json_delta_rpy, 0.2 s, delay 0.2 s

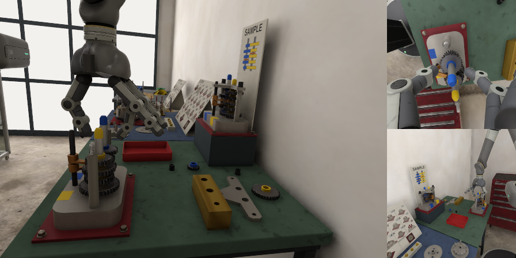R 362 -193 161, 1 0 -100, 93 -38 1, 53, tips 0 -39 176, 30 124 158, 0 38 178, -30 124 157. Base. Camera 356 -711 300, 37 89 -25, 93 -37 8

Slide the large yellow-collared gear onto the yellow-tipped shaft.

{"arm": {"position": {"x": 15.3, "y": -3.5, "z": 23.4}, "rotation": {"roll": 0.0, "pitch": 0.2, "yaw": 3.6}, "grip": 0.37}}
